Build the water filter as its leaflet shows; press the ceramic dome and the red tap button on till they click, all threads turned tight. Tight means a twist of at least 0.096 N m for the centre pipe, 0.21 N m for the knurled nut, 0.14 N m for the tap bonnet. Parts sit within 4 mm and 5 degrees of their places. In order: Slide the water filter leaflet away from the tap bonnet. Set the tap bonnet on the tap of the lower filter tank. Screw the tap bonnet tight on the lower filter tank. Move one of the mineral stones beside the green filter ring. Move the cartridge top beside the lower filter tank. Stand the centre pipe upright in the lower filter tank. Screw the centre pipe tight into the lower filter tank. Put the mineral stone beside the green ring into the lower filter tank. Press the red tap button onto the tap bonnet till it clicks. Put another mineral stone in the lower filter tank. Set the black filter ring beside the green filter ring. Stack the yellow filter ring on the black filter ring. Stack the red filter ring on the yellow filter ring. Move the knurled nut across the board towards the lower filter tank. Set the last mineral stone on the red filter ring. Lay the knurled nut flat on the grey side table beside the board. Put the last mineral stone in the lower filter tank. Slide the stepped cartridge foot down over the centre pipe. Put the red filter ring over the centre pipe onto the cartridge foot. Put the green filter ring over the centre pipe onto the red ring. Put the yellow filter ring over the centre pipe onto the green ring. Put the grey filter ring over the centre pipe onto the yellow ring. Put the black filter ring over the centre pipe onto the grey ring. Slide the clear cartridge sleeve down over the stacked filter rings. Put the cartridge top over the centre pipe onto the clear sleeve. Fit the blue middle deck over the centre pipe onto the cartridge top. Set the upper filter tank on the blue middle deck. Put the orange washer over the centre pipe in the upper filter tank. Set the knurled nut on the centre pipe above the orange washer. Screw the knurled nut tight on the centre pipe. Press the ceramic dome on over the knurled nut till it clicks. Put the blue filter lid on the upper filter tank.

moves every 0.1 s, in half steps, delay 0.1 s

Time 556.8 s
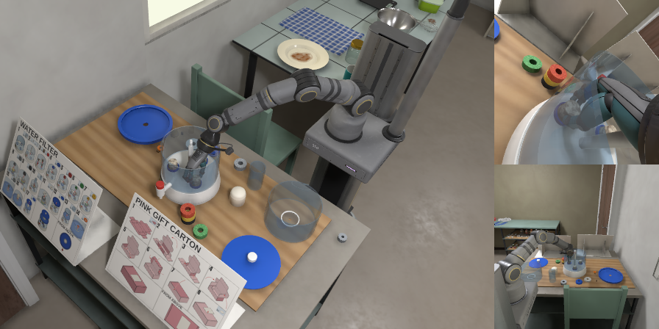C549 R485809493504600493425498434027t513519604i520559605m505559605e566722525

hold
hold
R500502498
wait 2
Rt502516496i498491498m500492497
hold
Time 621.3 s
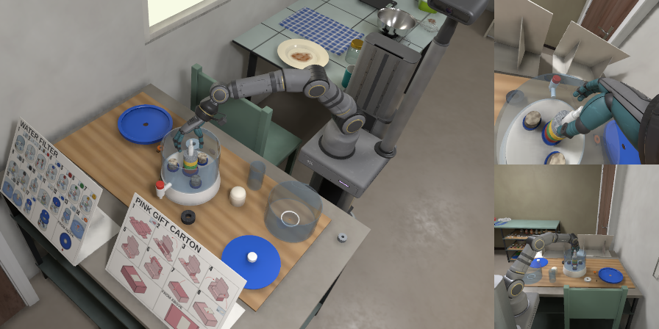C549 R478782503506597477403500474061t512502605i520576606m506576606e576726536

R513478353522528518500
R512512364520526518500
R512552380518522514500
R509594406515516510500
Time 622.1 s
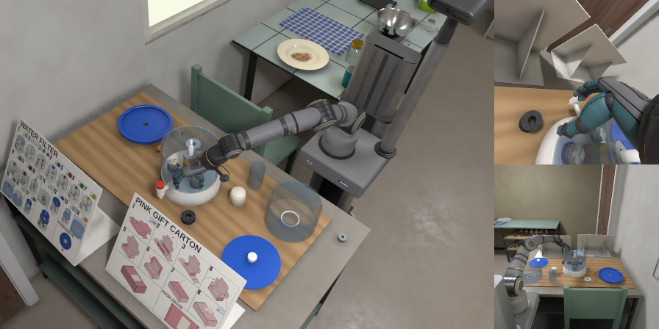C549 R480797471490599496401490494061t512503605i520576606m506576606e581738509

R504616469
R503592475502504504500
R500568482502502502500
R501542490
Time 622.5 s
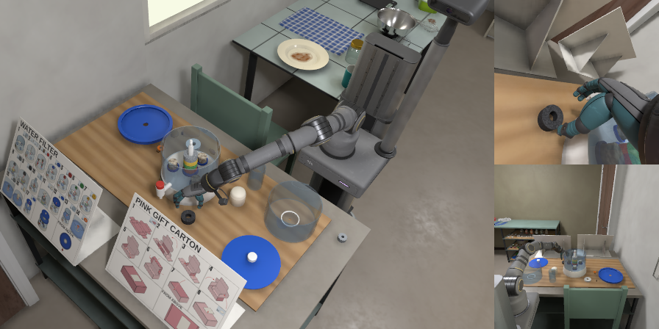C549 R481814466488599499401488496061t512503605i520576606m506576606e580750503

R500522496
hold
hold
hold
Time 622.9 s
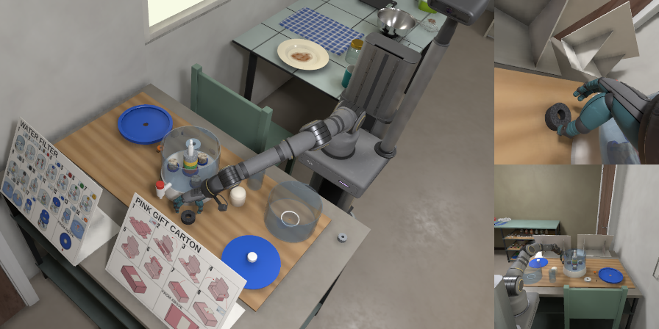C549 R481819465488599500401488497061t512503605i520576606m506576606e580754501

hold
R500508500500502500500
R500520500
R500530500
R500536500
R500540502
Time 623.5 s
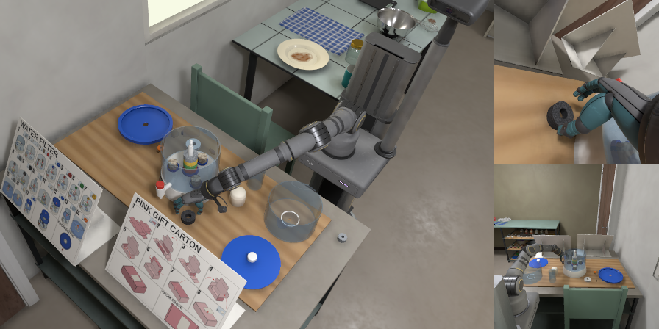C549 R481822465488599500401488498061t512503605i520576606m506576606e580755501

R500540502
R500530502
hold
R500506500
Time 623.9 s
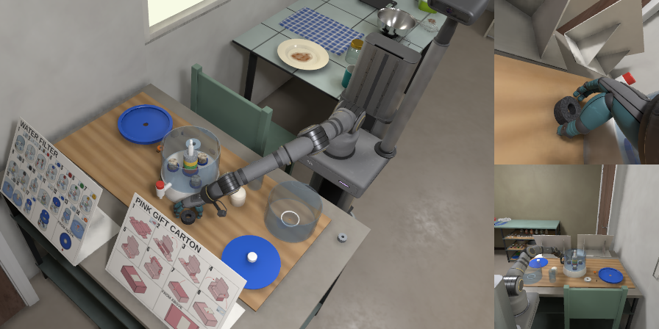C549 R481828465488599500401488498061t512503605i520576606m506576606e579758500

hold
hold
Rt500503500i500496500m500495500
hold
Rt500503500i500496500m500495500
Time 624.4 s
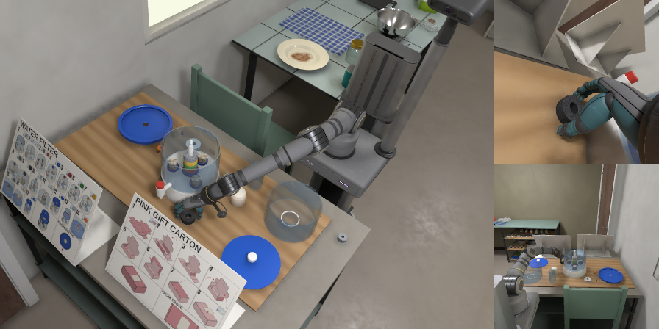C549 R481828465488599500401488498058t512503605i520574606m506574606e579759500

Rt500504500i500496500m500495500
Ri500496500m500495500
Rt500504500i500496500m500495500
Rt500504500i500496500m500494500
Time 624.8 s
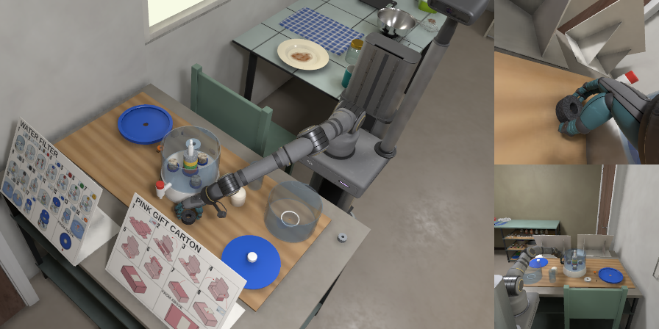C549 R481828465488599500401488498049t512507605i520569606m506568606e579759500

Ri500495500m500494500
Rt500499500i500495500m500500499
Rt500502500i500499500m500498499
Rt501508500i500499500m500496499
Rt501513499i500497499m500494499
Ri499496499
Rt501512499i499494499m500493498
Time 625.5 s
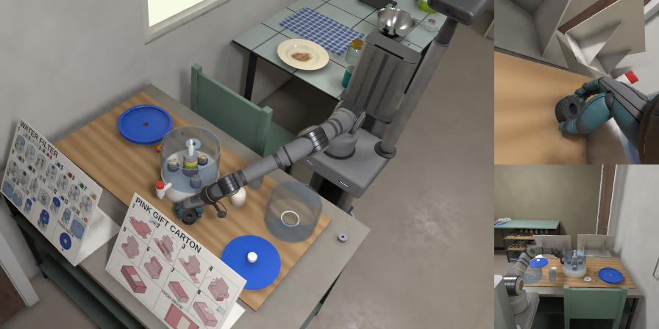C549 R481828465488599500401488498044t513508605i520566605m506565605e579759500

hold
hold
R500478500t500512499
R500454502
R499418506
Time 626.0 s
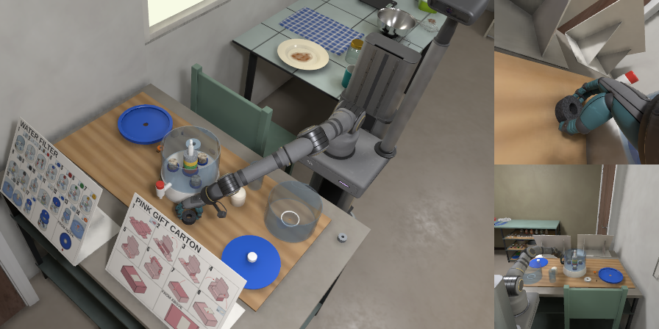C549 R481828465488599500401488498044t513508605i520565605m506565605e579759500

R498392514500502500500
R498370520
R499356524
R499348524500502500500
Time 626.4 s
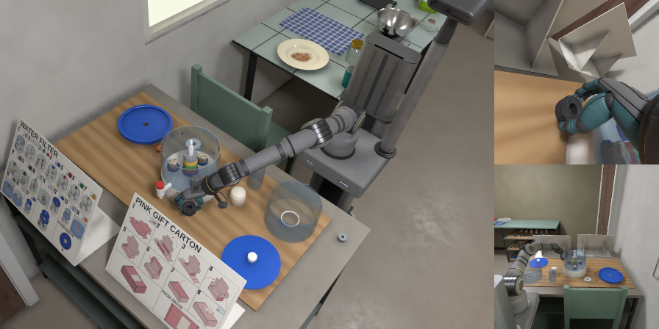C549 R481814466488599500401488498044t513508605i520565605m506565605e581750502

R497344527500504500500
R498346530
R497352543500506498500
R497378573500508498500
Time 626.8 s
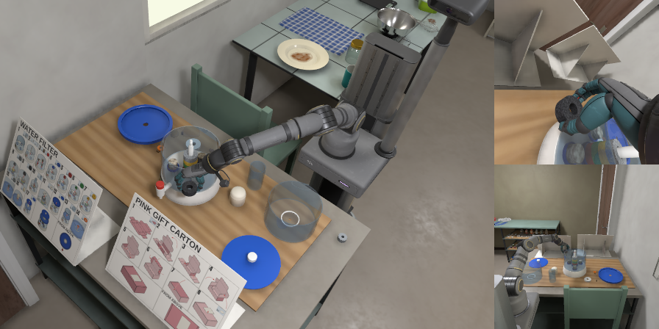C549 R480790470488599500401488500044t513508605i520565605m506565605e583740507

R492406606500512498500
R491432632502514498500
R491446642502516500500
R490462636502516500500
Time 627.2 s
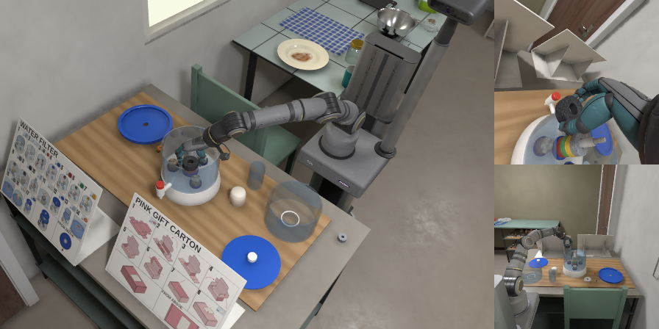C549 R480773484489599500401489505044t513508605i520565605m506565605e584731513

R492476620500514500500
R493498591500510498500
R495514563500508498500e503492510
R498518534
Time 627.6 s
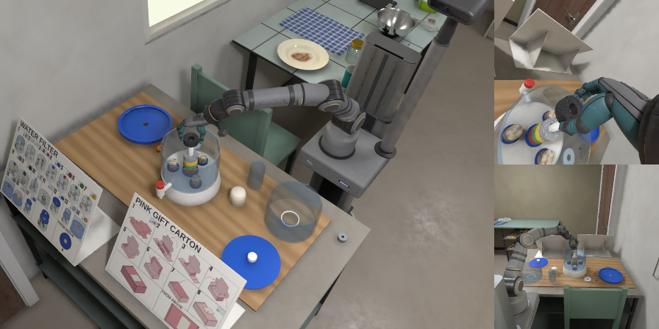C549 R478769503489599501401489513044t513508605i520565605m506565605e586725520

hold
hold
hold
hold
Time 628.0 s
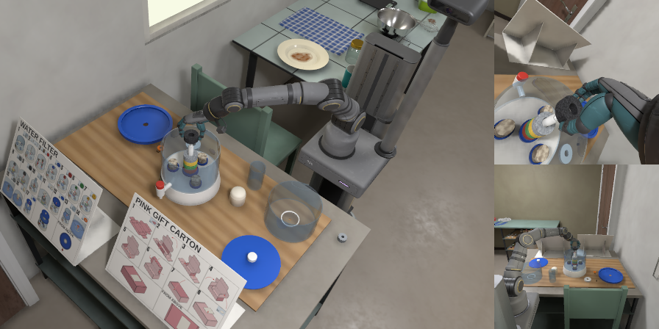C549 R478771508490599502402489515044t513508605i520565605m506565605e586725520

R498514500
R498530500
R500544500
R500548500t499512499m500494499
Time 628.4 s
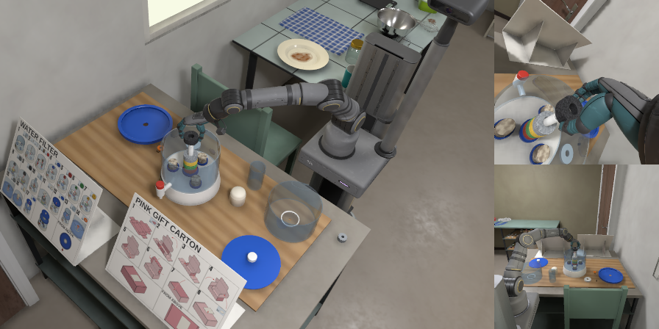C549 R478773508490599502402489515044t513508605i520565605m506565605e586725520

R500546500
R500544500
R500548500
R500552500
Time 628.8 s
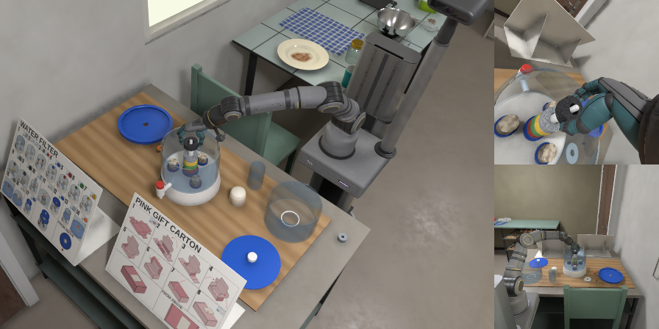C549 R478781508490599502402489515044t511508605i520565605m506565605e586726518

R500546500
R500536500
R500526500
R500520500
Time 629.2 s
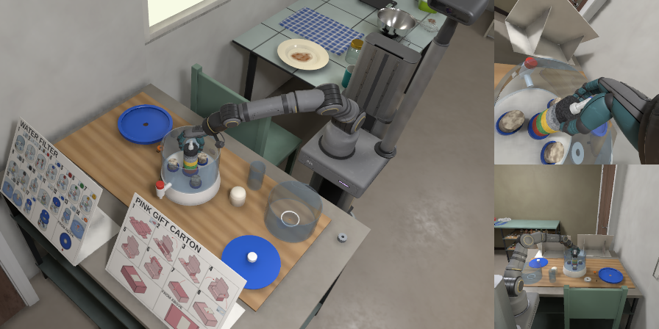C549 R478788508490599502402489515044t511508605i520565605m506565605e585728517

hold
hold
R500502502
Rt502512499
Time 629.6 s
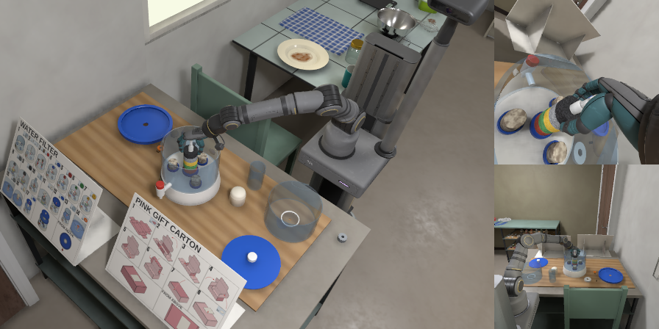C549 R478790508490599502402489515044t511508605i520565605m506565605e585728517

hold
hold
Rt501509499i500496499m500495499
R500500500500502500500t500503500i500499500m500498500
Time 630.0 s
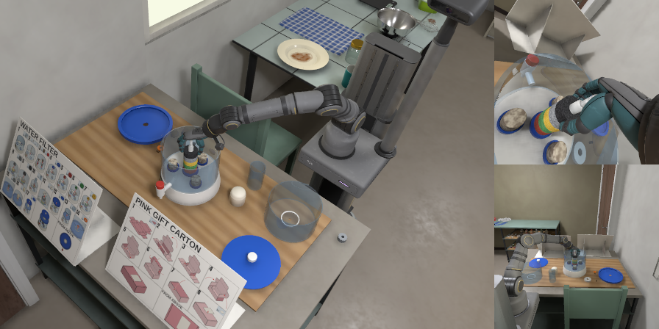C549 R478790508490599502402489515044t512508605i520565605m506565605e585728517

Rt499500500i500501500m500501500
R500496500t500499500i500501500m500502500
R500480500t500498500i500502500m500502500
R500458500500498500500t500498500i500503500m500502500
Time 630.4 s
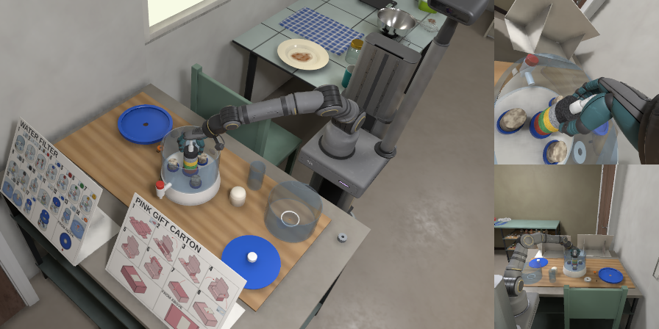C549 R478790508490599502402489515048t512507605i520567605m506567606e585728517

R510428501500500500500t500495500i500507500m500507500
R526406501500502498500t500490500i500512500m500513500
R559404501500506496500t500492500i500511500m500512500
R589418502500510496500t500496500
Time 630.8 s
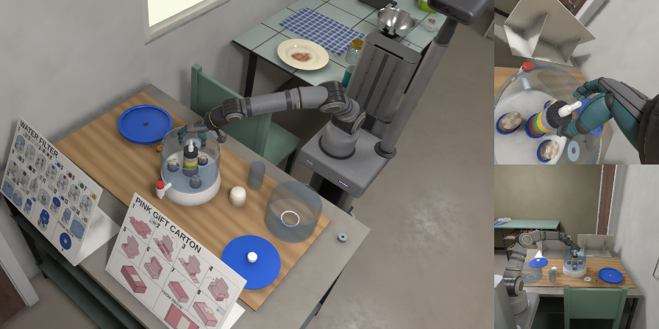C549 R480779508490599502402490516065t512499605i520577605m506576606e587726518

R615458502499514494500
R629494503499516494500
R637524504499518492500t501500500
R640540506499518492500
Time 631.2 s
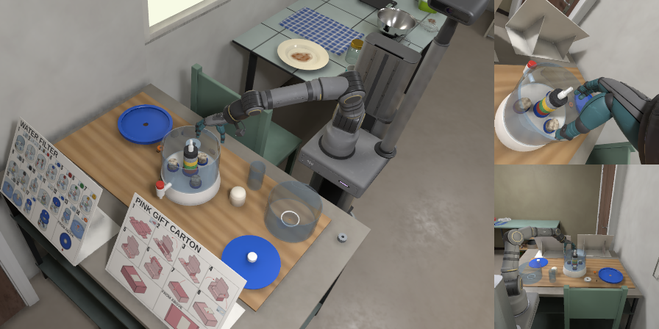C549 R497772508492600502403492522071t512497605i520581605m506581606e601717521

R638554506497518492500
R631568505497516492500e574474546
R623584504499514492500
R615592502499514492500
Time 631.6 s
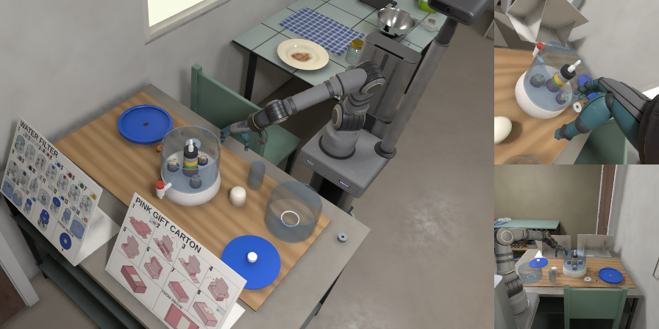C549 R516779508495600501405495530071t513497605i520581605m506581606e615711528

R603590504499512492500
R589580504499512494500
R569564504
R551548502500508496500
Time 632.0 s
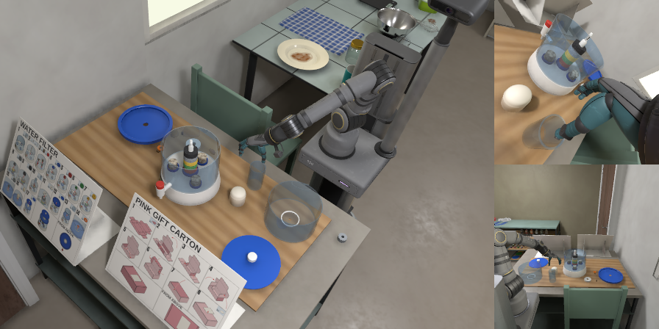C549 R535794509499600500407499537071t513497605i520581605m506581606e623710529

R529528503
R514514500
hold
hold
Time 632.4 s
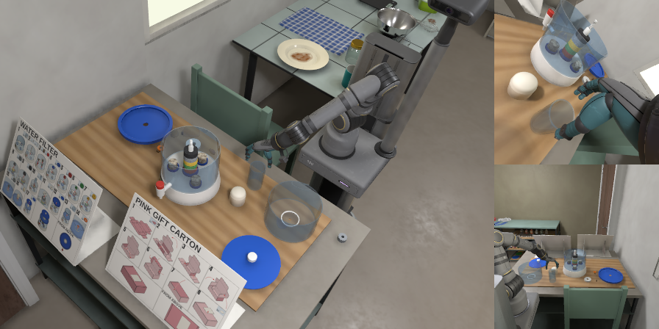C549 R540799509500600500408500540071t513497605i520581605m506581606e626711527

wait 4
R498500500
hold
hold
R498512498
R498524498
R498536500500498500500
